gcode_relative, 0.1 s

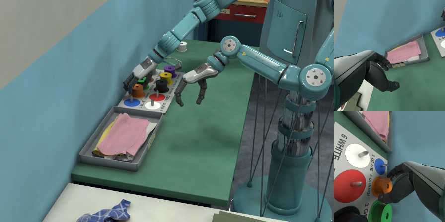R 618 -237 44, 12 -39 -91, 96 29 0, 58, tips 15 10 124, 21 83 126, 4 84 125. L 554 109 148, 13 0 -99, -99 5 -13, 50, tips 15 -15 124, 21 -79 125, 4 -79 125. Base. Camera 1188 1389 917, -34 -80 -49, -92 38 2

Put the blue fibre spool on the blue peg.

T1 G91 G1 X-0.4 Y-0.9 Z9.1 A0.0 B0.0 C0.0 S59.3
T2 G91 G1 X0.0 Y0.0 Z0.0 A0.0 B0.0 C0.0 S50.1
